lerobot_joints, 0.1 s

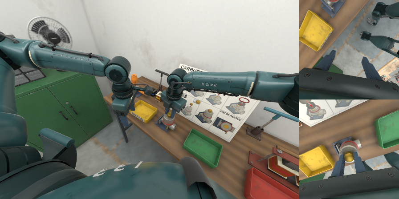R joints 97 5 -106 82 -81 76 -76, 454 40 121, 1 0 -100, -48 -88 0, 25. L joints 118 56 -115 132 101 -79 -9, 330 198 186, 0 -1 -100, -99 -15 0, 74. Torso joints 411. Base. Camera 108 28 525, 69 25 -68, 33 -94 0
{"right_j1.pos": 96.9, "right_j2.pos": 5.1, "right_j3.pos": -105.7, "right_j4.pos": 82.4, "right_j5.pos": -81.4, "right_j6.pos": 76.0, "right_j7.pos": -75.8, "right_grip.pos": 23, "left_j1.pos": 117.9, "left_j2.pos": 55.8, "left_j3.pos": -114.7, "left_j4.pos": 132.4, "left_j5.pos": 100.9, "left_j6.pos": -78.7, "left_j7.pos": -9.2, "left_grip.pos": 68, "t1.pos": 411.4, "forward.pos": 0.0, "left.pos": 0.0, "turn_left.pos": 0.0}

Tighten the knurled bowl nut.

{"right_j1.pos": 97.6, "right_j2.pos": 5.0, "right_j3.pos": -106.7, "right_j4.pos": 82.5, "right_j5.pos": -80.3, "right_j6.pos": 74.9, "right_j7.pos": -50.6, "right_grip.pos": 14, "left_j1.pos": 117.8, "left_j2.pos": 55.8, "left_j3.pos": -114.7, "left_j4.pos": 132.5, "left_j5.pos": 100.8, "left_j6.pos": -78.6, "left_j7.pos": -9.2, "left_grip.pos": 68, "t1.pos": 411.7, "forward.pos": 0.0, "left.pos": -0.1, "turn_left.pos": 0.0}
